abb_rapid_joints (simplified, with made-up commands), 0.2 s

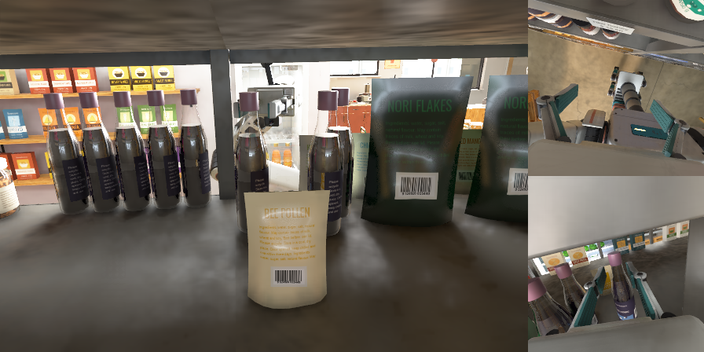R joints 158 67 -108 100 80 -79 70, 576 -536 1659, 96 -29 0, -29 -96 0, 46. L joints 152 38 -98 98 -95 147 -172, 327 218 1437, 0 0 -100, 0 -100 0, 144. Torso joints 366. Camera 1150 -567 1725, -95 7 -31, 8 100 -2
T_ROB_R: MoveAbsJ [158.2,66.7,-108.2,100.0,80.4,-78.7,69.7], v10, fine, tool0;
T_ROB_R: g_MoveTo 45.6;
T_ROB_L: MoveAbsJ [152.0,38.3,-97.5,98.1,-94.9,147.1,-171.5], v10, fine, tool0;
T_ROB_L: g_MoveTo 144.0;
Set_torso [365.8];

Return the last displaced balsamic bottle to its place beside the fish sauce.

T_ROB_R: MoveAbsJ [162.2,69.8,-105.8,105.1,86.8,-84.6,69.8], v200, fine, tool0;
T_ROB_R: g_MoveTo 49.6;
